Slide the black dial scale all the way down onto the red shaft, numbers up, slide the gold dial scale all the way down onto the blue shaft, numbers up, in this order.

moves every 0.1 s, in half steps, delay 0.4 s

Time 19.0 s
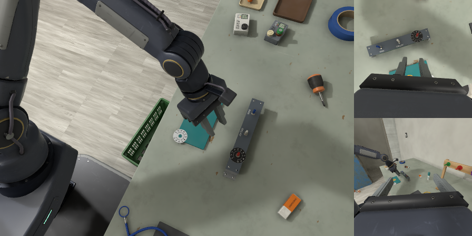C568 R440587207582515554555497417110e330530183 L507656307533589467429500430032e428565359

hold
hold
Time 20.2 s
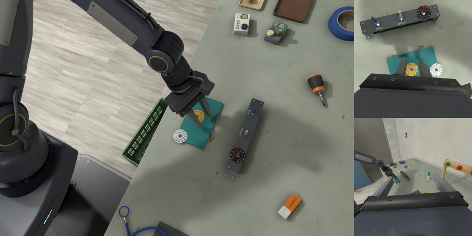C568 R440587207583515554555497417110e330530183 L502667313535587466430500428032e426570364

L489502509
L480502516
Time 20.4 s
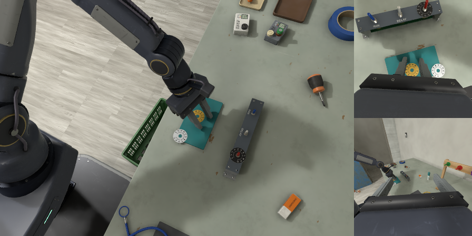C568 R440587207583515554555497417110e330530183 L502668313535587466430500428032e427570364

L473502523
L471502527
L473502525
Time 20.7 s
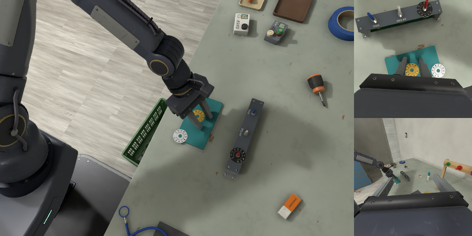C568 R440587207583515554555497417110e330530183 L502668313535587466430500428032e426571364

L475500524
L478500522
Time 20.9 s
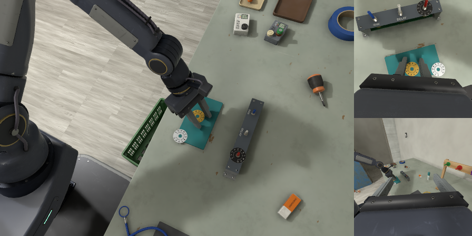C568 R440587207583515554555497417110e330530183 L501668314535587466430500428032e425570364

L478500520502500502521
L485492513
